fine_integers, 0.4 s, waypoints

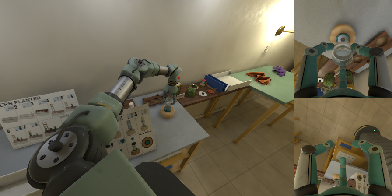R 546 -350 299, 0 0 -100, -88 48 0, 55, tips 0 -36 147, 31 18 147, -31 18 147. L 625 355 147, 0 -1 -100, -70 71 0, 50, tips 0 32 146, 29 -17 146, -28 -17 145. Base. Head 44 40. Camera 87 60 672, 54 54 -64, 70 -71 0
54560,-34977,29903,-16010,26998,-43,5532,0,-3578,14686,3069,1767,14652,-3101,1785,14661,62491,35501,14670,11841,-29047,102,4964,0,3227,14570,2863,-1711,14583,-2835,-1658,14544,0,0,0,7759,6971

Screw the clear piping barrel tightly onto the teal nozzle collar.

54617,-34920,29892,-16012,27007,-36,5520,0,-3584,14683,3075,1772,14648,-3057,1825,14653,62607,35449,14077,-3678,-31120,68,3479,0,1429,13970,205,-284,13329,-215,-471,13440,2,-3,-1,7751,6971
